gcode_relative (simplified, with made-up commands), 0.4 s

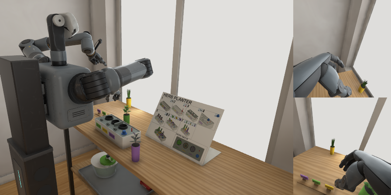R 496 224 174, 11 45 -89, 99 -8 8, 36, tips 17 20 124, 26 73 125, 6 73 124, -13 41 67. L 509 339 412, 70 -9 -71, -13 -99 0, 41, tips 17 -7 124, 27 -85 125, 6 -44 74, -13 -40 67. Camera -349 -885 616, 71 65 -29, 68 -73 3

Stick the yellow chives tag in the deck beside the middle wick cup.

T1 G91 G1 X-0.1 Y5.4 Z-66.9 A-5.7 B0.7 C0.0 S35.5
T2 G91 G1 X-0.1 Y0.1 Z0.0 A0.0 B0.0 C0.0 S40.5
